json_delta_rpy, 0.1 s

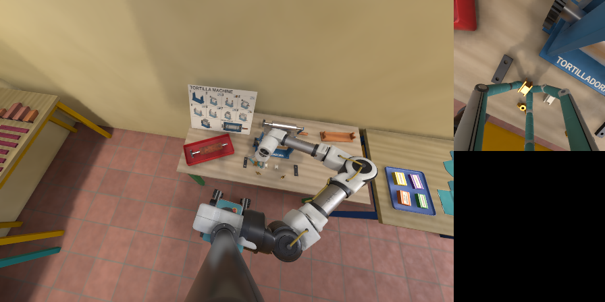R 421 -102 33, 0 0 -100, 12 -99 0, 13, tips 0 -24 199, 3 5 199, -7 5 197. Base. Camera 83 9 1019, 34 11 -93, 28 -96 0

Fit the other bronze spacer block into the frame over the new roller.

{"arm": {"position": {"x": 1.0, "y": 0.3, "z": 11.0}, "grip": 0.00}}
